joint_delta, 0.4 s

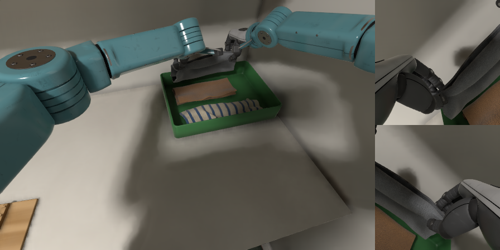R joints 105 21 -114 55 80 -27 35, 764 -158 161, 25 7 -97, 93 24 26, 8, tips 16 40 122, 21 62 125, 4 64 126. L joints 95 -1 -91 54 35 -72 80, 718 22 160, 25 7 -97, -94 -24 -26, 5, tips 15 -38 123, 22 -58 126, 5 -60 125. Torso joints 253. Base. Head 0 52. Camera 168 -3 520, 62 0 -78, 0 -100 0

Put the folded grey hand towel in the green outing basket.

R501499498502494500507492t502518492i499484494m500491496 L500504500506499500502495t503477490i498518493m500508497 B498502502
